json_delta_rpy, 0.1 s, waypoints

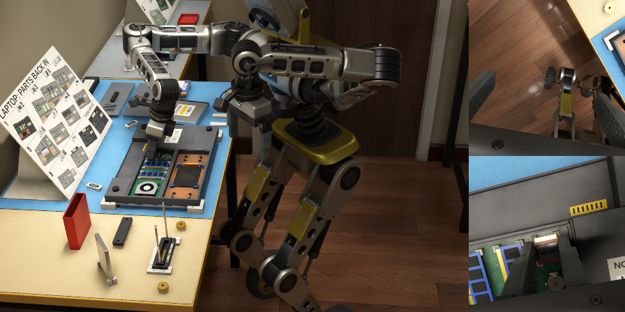R 423 -120 45, 22 -19 -96, -67 -74 0, 26. L 381 302 270, 0 0 -100, 0 -100 0, 110. Base. Camera 1093 1319 1054, -46 -70 -55, -82 57 -3

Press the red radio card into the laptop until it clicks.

{"right": {"position": {"x": -0.2, "y": -0.1, "z": -9.7}, "rotation": {"roll": 0.0, "pitch": -0.1, "yaw": -0.6}, "grip": 0.00}}
